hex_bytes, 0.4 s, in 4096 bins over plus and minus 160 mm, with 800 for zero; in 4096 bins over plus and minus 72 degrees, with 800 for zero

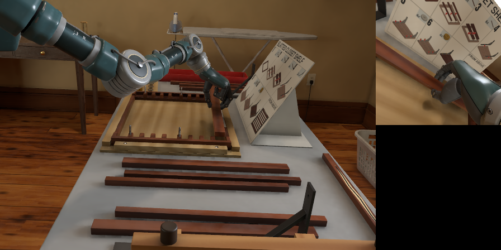R 116 396 1173, 0 100 3, 100 0 0, 25, tips 15 27 124, 23 67 125, 6 67 125, -10 43 56, -22 42 51. Base. Camera 464, 2 38 93, 100 -5 0

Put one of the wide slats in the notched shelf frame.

7E881A8AB8038017E4E5C800800800800800800800800800800800800800800800800800800
